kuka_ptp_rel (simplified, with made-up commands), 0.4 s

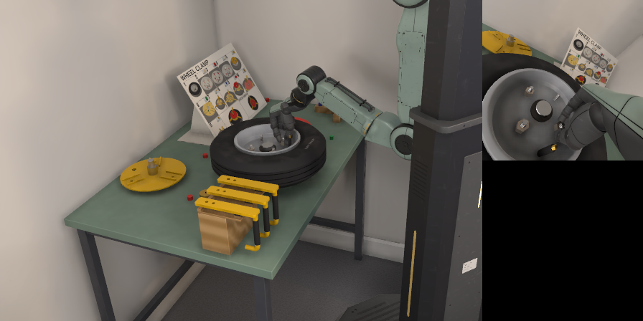R joints -24 -8 122 -8 -78 13, 480 166 849, 0 0 -100, 98 17 0, 3, tips 17 41 149, 23 74 150, 8 53 85, -14 49 75. Torso joints 669. Base. Camera -956 907 1647, 82 -33 -47, -42 -91 -8

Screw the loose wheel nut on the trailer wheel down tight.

GRIP(9.6)
SET_thumb({thumb_x -2.1, thumb_y -16.3, thumb_z 3.3})
SET_index({index_x -1.5, index_y 15.5, index_z 3.4})
